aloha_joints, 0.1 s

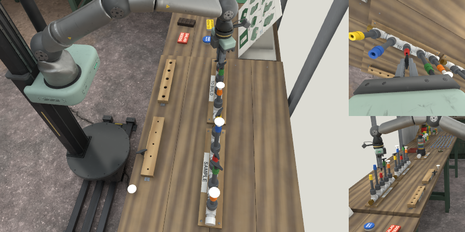R joints -2 55 12 50 -10 76 -18, 722 89 201, -1 0 -100, 50 -87 0, 10. Torso joints 536. Camera 700 -746 959, -13 57 -81, 99 15 -5
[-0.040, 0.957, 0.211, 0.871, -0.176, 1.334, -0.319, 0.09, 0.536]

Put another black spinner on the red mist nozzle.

[-0.047, 0.978, 0.210, 0.839, -0.177, 1.337, -0.317, 0.00, 0.536]
